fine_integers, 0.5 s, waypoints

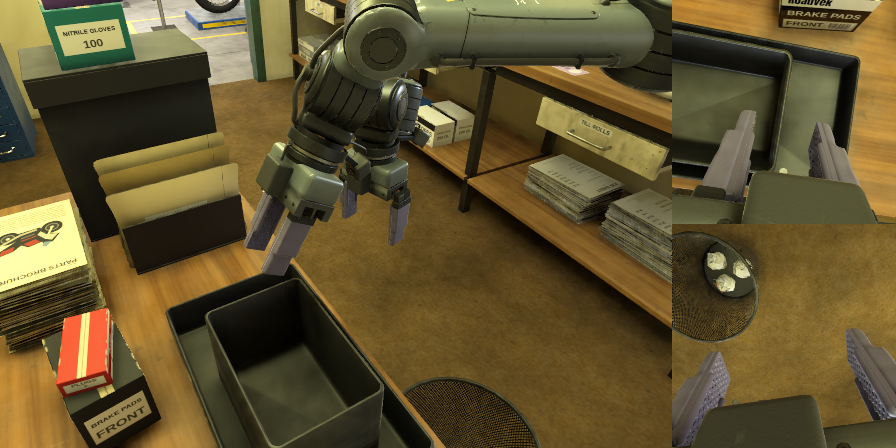R 459 64 816, 0 0 -100, 0 -100 0, 94. L 697 103 913, 50 -12 -86, -24 -97 0, 44. Base. Camera 938 471 1270, -56 -58 -59, -71 70 0
45871,6440,81599,-31408,0,2,9400,69717,10332,91328,29485,-3562,8236,4425,0,0,0

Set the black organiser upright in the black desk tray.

45876,6426,81596,-31417,1,-3,9400,69371,10395,93653,29434,-3508,8270,4425,21,-20,-3
